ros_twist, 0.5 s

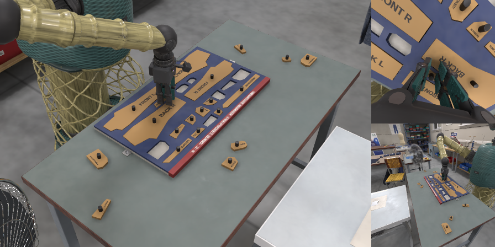R 536 -180 29, 1 0 -100, 31 -95 1, 20. Base. Camera 1214 -1047 996, -40 58 -71, 83 56 -1

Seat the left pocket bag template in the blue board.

twist: {linear: {x: 0.001, y: -0.004, z: 0.051}, angular: {x: 0.00, y: 0.00, z: 0.00}}
gripper: {position: 0.020}
cmd_vel: {linear: {x: 0.000, y: 0.000}, angular: {z: 0.000}}
